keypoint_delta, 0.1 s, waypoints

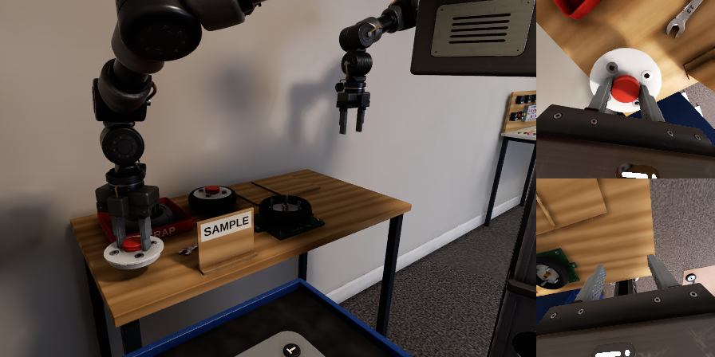R 279 188 1141, 0 100 0, 80 0 60, 70. L -272 342 630, 0 100 0, 98 0 -19, 44. Base. Camera 1255, 0 30 95, 100 -1 0

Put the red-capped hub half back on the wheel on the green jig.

R501500499498500502499500502 L500466500491499502509499498 B500500499
